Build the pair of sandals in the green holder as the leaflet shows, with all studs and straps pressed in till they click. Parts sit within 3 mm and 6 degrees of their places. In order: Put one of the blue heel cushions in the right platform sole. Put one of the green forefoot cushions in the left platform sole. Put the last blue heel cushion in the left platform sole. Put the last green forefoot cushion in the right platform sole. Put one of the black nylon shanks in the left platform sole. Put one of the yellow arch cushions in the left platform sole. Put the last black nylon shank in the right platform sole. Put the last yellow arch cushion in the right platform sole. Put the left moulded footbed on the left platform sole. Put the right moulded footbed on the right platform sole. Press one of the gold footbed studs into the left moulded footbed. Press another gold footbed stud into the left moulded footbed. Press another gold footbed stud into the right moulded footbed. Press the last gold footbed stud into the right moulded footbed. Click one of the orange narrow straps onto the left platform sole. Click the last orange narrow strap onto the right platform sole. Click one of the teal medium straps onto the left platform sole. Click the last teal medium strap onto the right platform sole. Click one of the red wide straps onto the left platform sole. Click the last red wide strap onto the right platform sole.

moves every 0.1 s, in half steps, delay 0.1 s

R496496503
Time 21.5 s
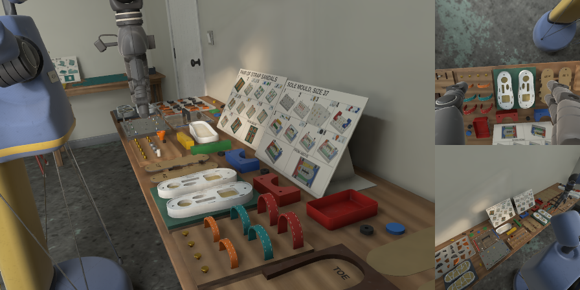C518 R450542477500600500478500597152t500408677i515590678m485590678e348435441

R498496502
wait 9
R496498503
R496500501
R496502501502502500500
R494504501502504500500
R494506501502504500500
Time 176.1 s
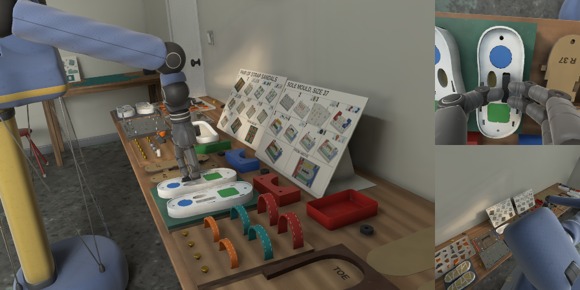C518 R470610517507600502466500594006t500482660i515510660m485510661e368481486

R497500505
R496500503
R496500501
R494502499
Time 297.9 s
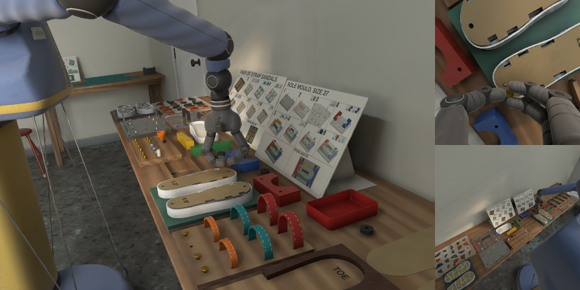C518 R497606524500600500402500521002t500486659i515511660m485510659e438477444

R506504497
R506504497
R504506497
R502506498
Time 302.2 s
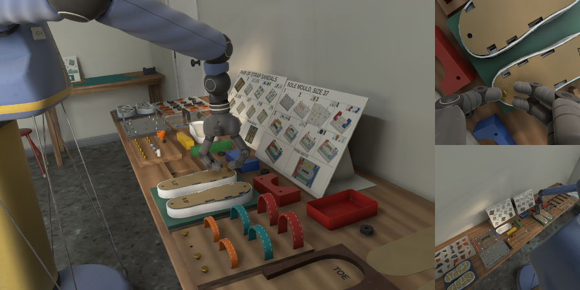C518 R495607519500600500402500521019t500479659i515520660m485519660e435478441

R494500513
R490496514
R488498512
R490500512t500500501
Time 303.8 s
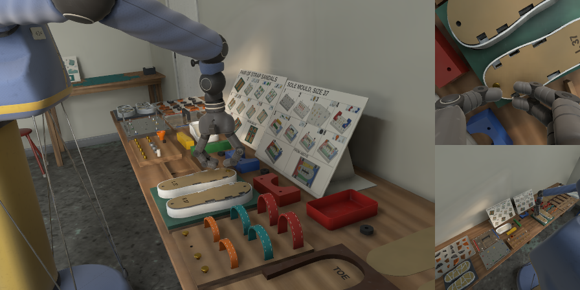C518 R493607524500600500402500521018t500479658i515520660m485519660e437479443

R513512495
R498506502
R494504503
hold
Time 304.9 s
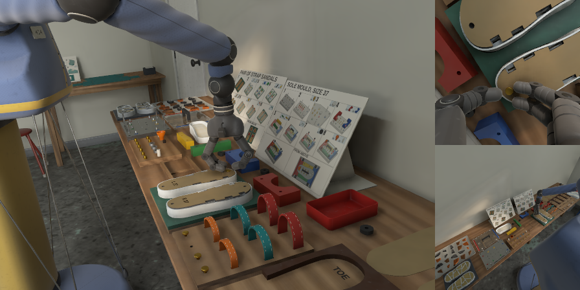C518 R498609522500600500402500521018t500479658i515520660m485519660e438479445

R486494503
R487496505
R489496504
R489498504
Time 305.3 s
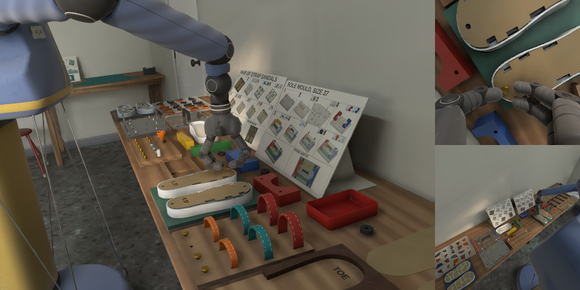C518 R496608523500600500402500521018t500479658i515520660m485519660e437479444

R489498504
R489500504
R490502502
R494504501
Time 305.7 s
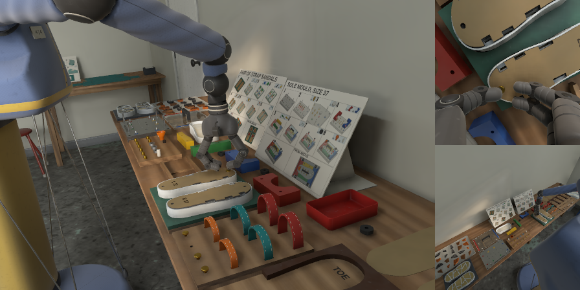C518 R494608523500600500402500521018t500479658i515520660m485519660e437479443

R496504503
R498506502
R498508502
R496510503
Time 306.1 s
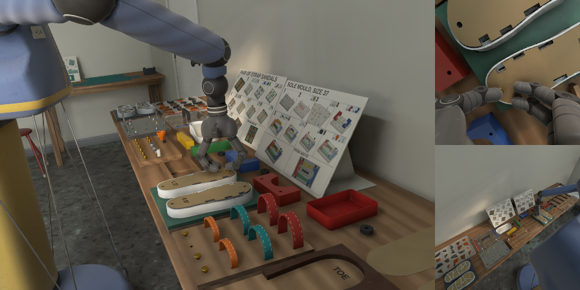C518 R494610523500600500402500521017t500480657i515520660m485519660e437480443

R496512503t500499502
R494514503t500498503
R494516503t500498504
R498498502500500500500t500497505
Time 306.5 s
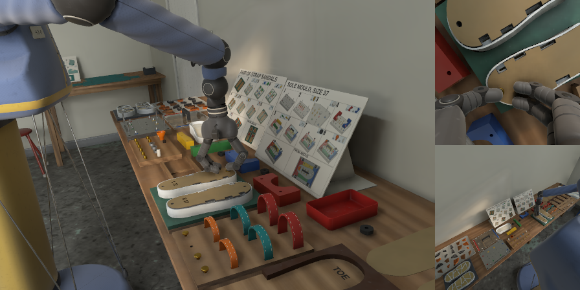C518 R494611523501600500402501522017t500480655i515520660m485519660e437480443

R496496503t500497506
Rt500497505
Rt500497505
hold
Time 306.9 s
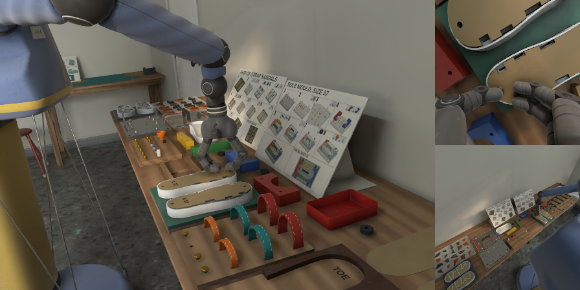C518 R494610523501600500402501522017t500480658i515520660m485519660e436480443

Rt500496504
R496504503
R496492503500498502500
R496478501t500495503
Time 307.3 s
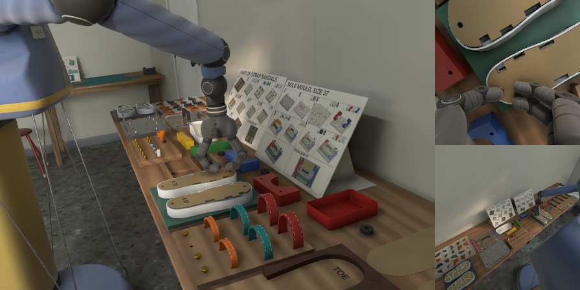C518 R494610523501600500402501522017t500480659i515520660m485519660e436480443

R494472479500494502500
R489474451500488502500t500501498
R484484424500480500500t500503497
R483492408500470500500e449488446
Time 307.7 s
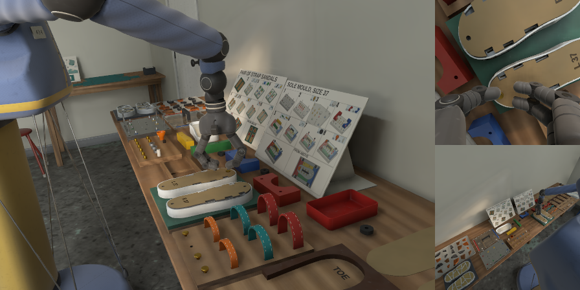C518 R493605516500600500401500515021t500477661i515520660m485519660e433478439

R481496400498464500500e445488447
R481496400498464500500e443490447
R481496400500464500500e438492450
R484494401500464500500
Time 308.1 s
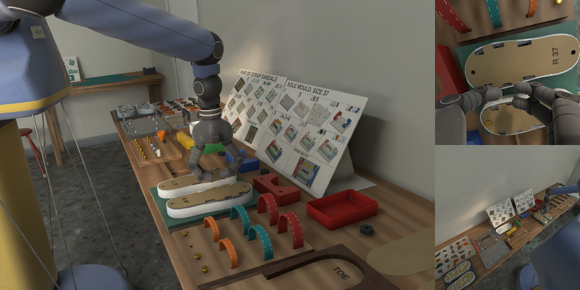C518 R489605495500600500401500489018t500479659i515520660m485519660e421475427

R479498400498464500500
R481496400498464500500
R481496400500464500500
R481496400500464500500e445494467
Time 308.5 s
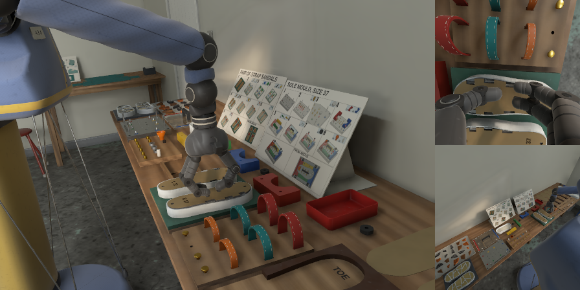C518 R486605473500600500407500463018t500479659i515520660m485519660e407474417

R481498400498464500500
R482496402498464500500
R479498400498464500500
R481496400500464500500
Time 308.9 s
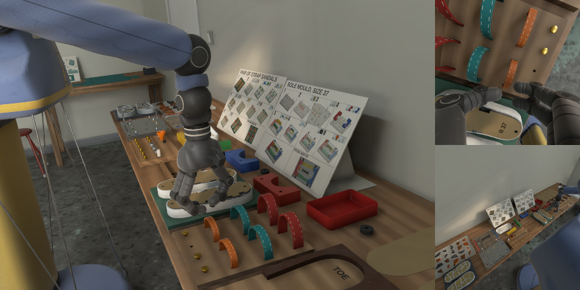C518 R482605448500600500422500437018t500479659i515520660m485519660e392473408

R482500402500464500500
R483502408498466500500
R484512426498476498500
R491522449
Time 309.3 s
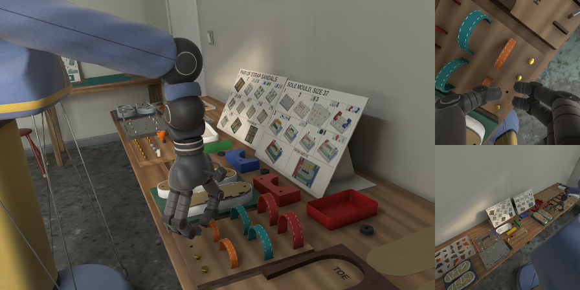C518 R479606429500600501439500421018t500479659i515520660m485519660e383474404

R493526473498498500500e509502502
R497522494
R498512502
hold
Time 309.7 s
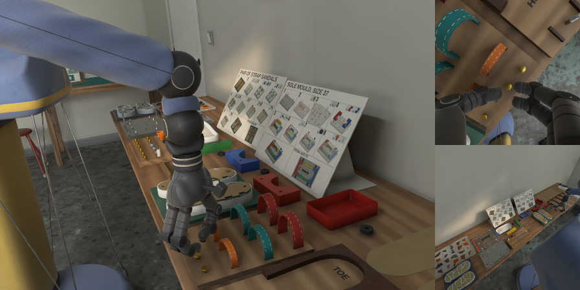C518 R479612425499600500440500420018t500479659i515520660m485519660e384475405

R498496500500500498500
hold
hold
R498500502
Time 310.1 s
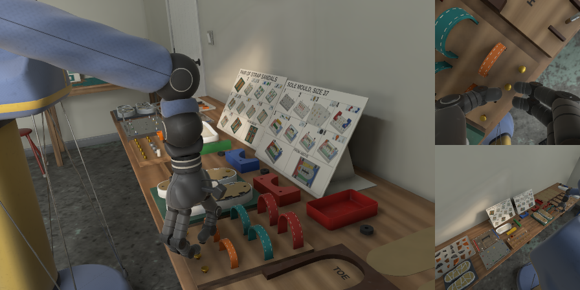C518 R478612425500600500440500420018t500479659i515520660m485519660e384475405

R499502504
R499504504
R498506502
R498508502
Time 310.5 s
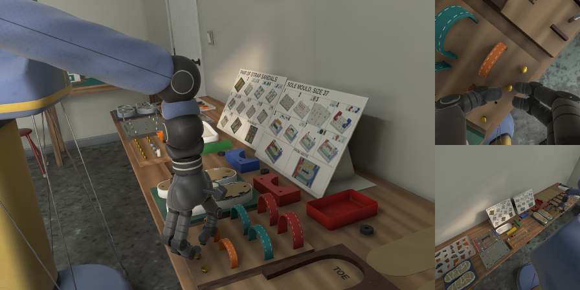C518 R479613425500600500440500420018t500479659i515520660m485519660e385475405

R498506502
R498506502
R496508503
R496508503
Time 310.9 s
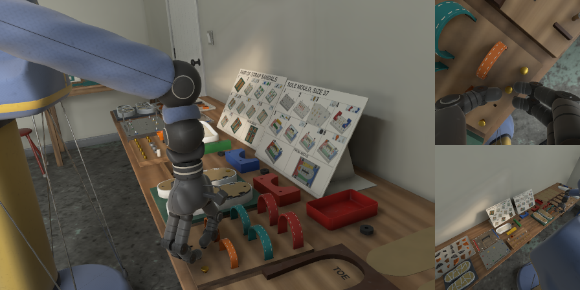C518 R479615425500600500440500420018t500479659i515520660m485519660e385476405

R498506502
R498506502
R498506502
R498504500
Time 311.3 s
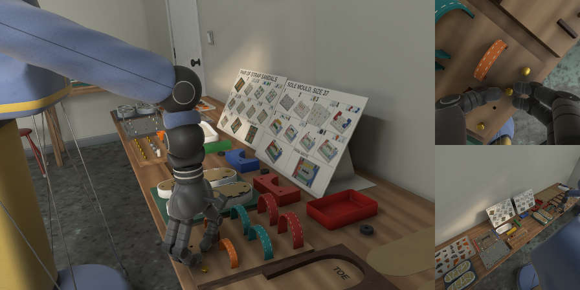C518 R479618426500600500440500420018t500479659i515520660m485519660e386477406

R498502500
R498502500
R498502502
R496502503
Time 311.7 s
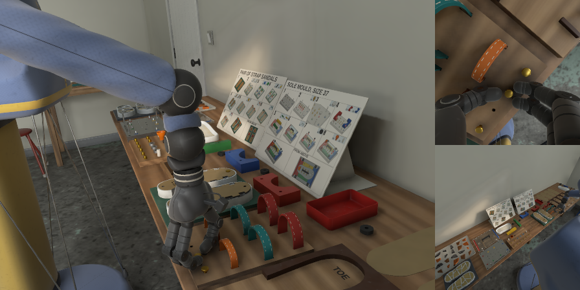C518 R479619425500600500440500420018t500479659i515520660m485519660e387477406

R496502503
R498496500
hold
hold
R496496503
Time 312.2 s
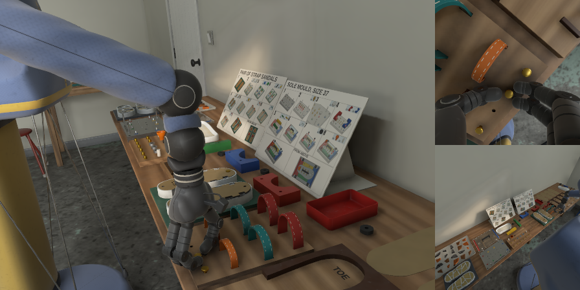C518 R479619425500600500440500420018t500479659i515520660m485519660e387477406

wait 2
R498496502t500504500i500495500m500495500
hold
R499496504t500504500i500495500m500495500
Rt500504500i500495500m500495500
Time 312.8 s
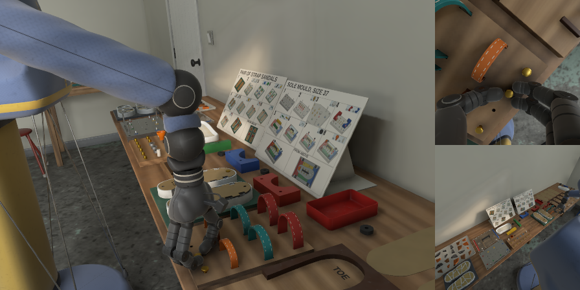C518 R479619425500600500440500420012t500482659i515516660m485516660e387477406

R498496502i500495500m500495500
R498496500500498500500t500504500i500495500m500495500
Rt500499500i500500499m500495500
Rt500500499i500499499m500500499
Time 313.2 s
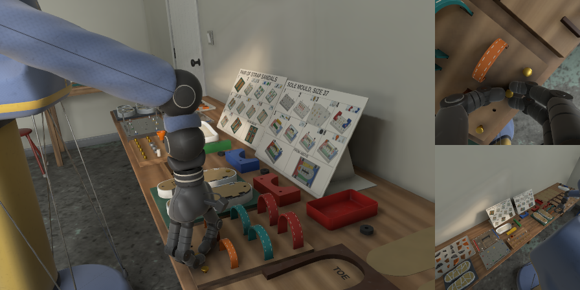C518 R479619426500600500441500420004t500485659i515512660m485511660e387477406

Rt500502498i500498499m500499499
hold
R498494502
R498480502
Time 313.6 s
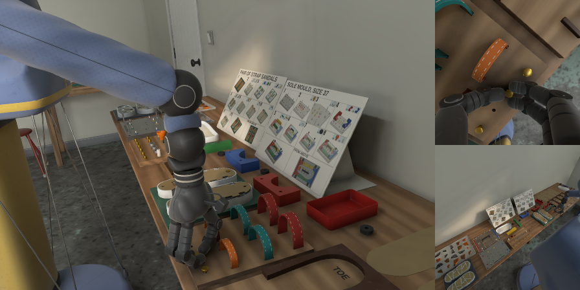C518 R479619426500600500441500419004t500485658i515511660m485511660e387477406

R496464503i500498499
R496444509
R491428520m500498499
R484424544t500503499
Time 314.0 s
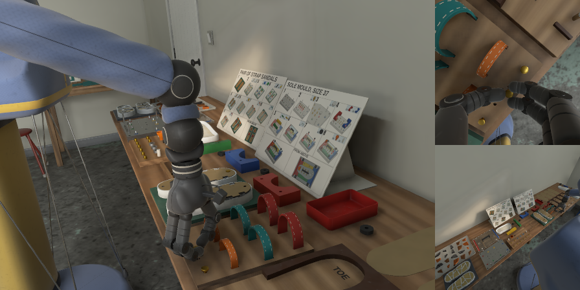C518 R478613426500600500441500419004t500485658i515511660m485511660e384476405

R472432568i500497499
R465454588
R461476599e504492501
R460492605e515494505
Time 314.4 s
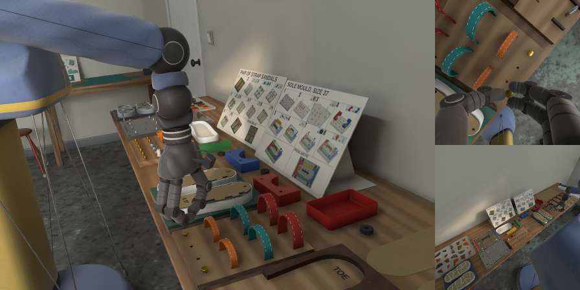C518 R473600438501600500441500419003t500485658i515511660m485510660e379474403

R460496605e517496505
R458498603e520502507
R458496603e527502511
R458496603e533500514
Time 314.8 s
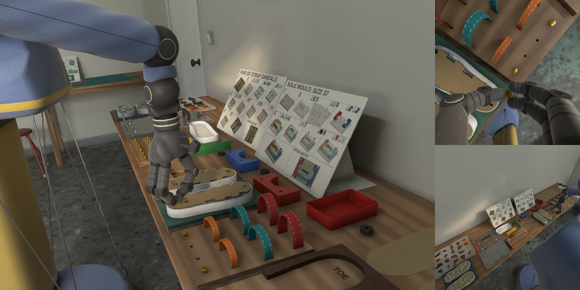C518 R465599460501600499441500420003t500485659i515511660m485510660e382472404

R458496603e535498514
R458496603e542500521
R458500603e547502522
R462500601e547504522
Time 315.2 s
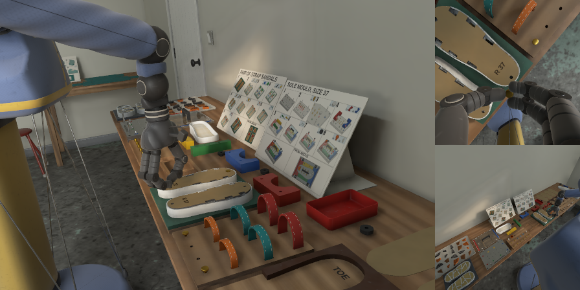C518 R456599481500600499441500419003t500485659i515511660m485510660e391472408

R463500594e549502525
R467514575e546510526
R477522553e534512520
R487524529
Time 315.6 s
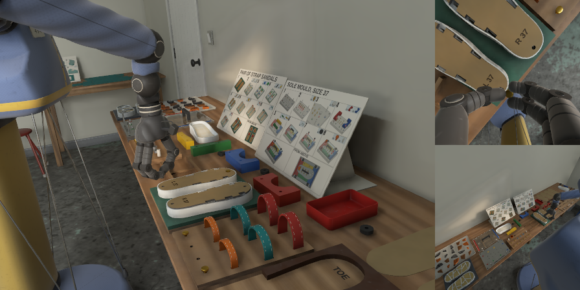C518 R449601500500600499441499420003t500485659i515511660m485510660e403472414

R496520511
R496514503
hold
hold
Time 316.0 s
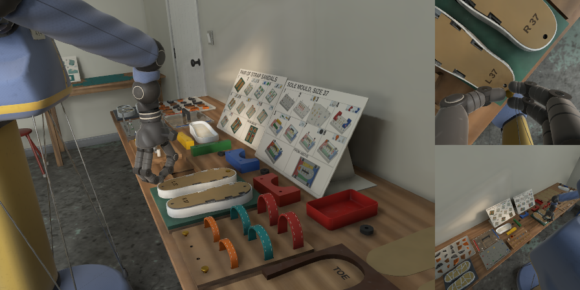C518 R447606504500600500441500419003t500485659i515511660m485510660e406475416

hold
R500498502
R503500506
R506502509
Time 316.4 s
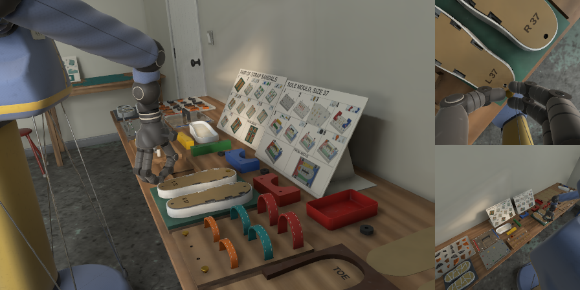C518 R448606504500600500441500419003t500485659i515511660m485510660e406475416

R506504509
R505506507
R503506506
R501506504
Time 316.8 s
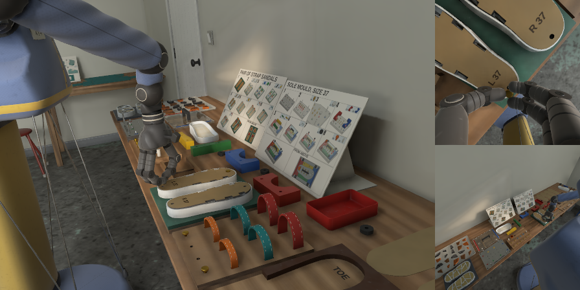C518 R449607505500600500441500419003t500485659i515511660m485510660e408475418

R500506502
R498504502
R498502502
R498502502
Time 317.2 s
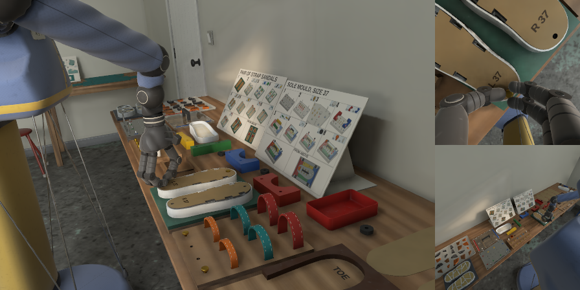C518 R449609506500600500441500419003t500485659i515511660m485510660e409476418

R498502502
R496502503
R496502503
R498502502
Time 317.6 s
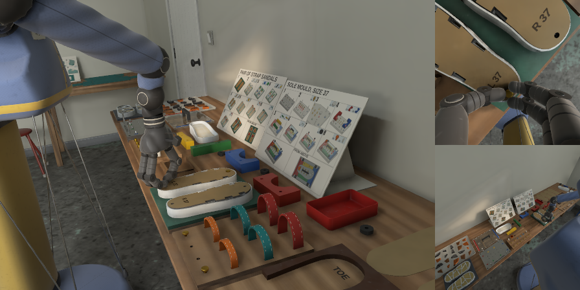C518 R449610506500600500441500419003t500485659i515511660m485510660e409477418

hold
R498500502
R498502500
R498502500
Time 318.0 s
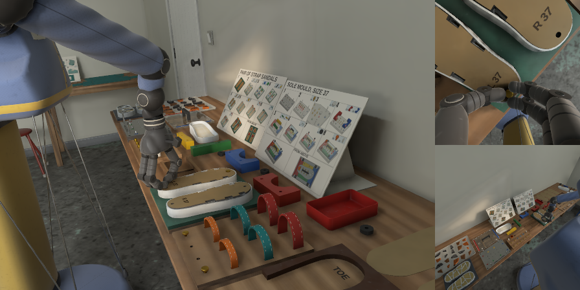C518 R449611506500600500441500419003t500485658i515511660m485510660e409477419

R498496502
hold
hold
hold
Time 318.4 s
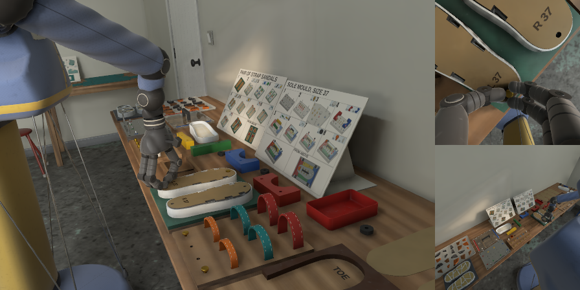C518 R450611506500600500441500419003t500485658i515511660m485510660e409477419

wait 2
Ri500498499
Rt500500499i500502499m500502499
Rt500496500i500506500m500507500
Rt500494500i500508500m500509500
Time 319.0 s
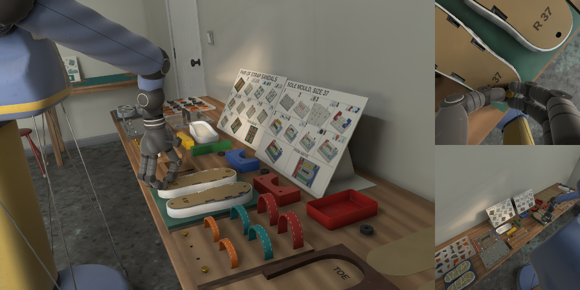C518 R450611506500600500441500419004t500485658i515512660m485511659e409477419

Ri500508501m500508501
hold
Ri500502500m500502500
hold
Rm500499500
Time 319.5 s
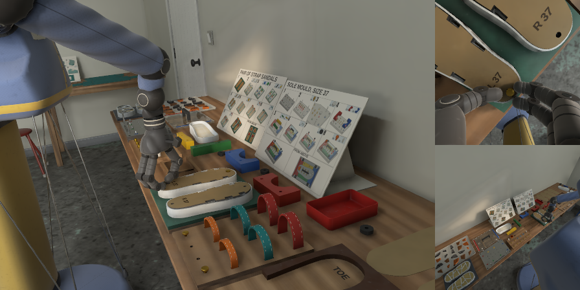C518 R450611506500600500441500419018t500479658i515520660m485519660e409477419

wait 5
R498494500
R498490500
R496488501
R496488501
R495490497
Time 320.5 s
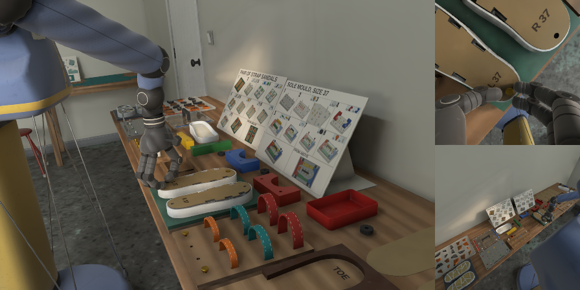C518 R449610505500600500441500419018t500479658i515520660m485519660e409477418

R493492495
R491494494
R490496492
R492498491
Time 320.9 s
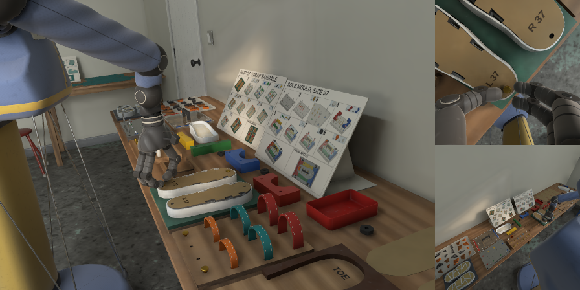C518 R448608504500600500441500419018t500479658i515520660m485519660e407476417

R493498493
R491498494
R491498494
R493500495
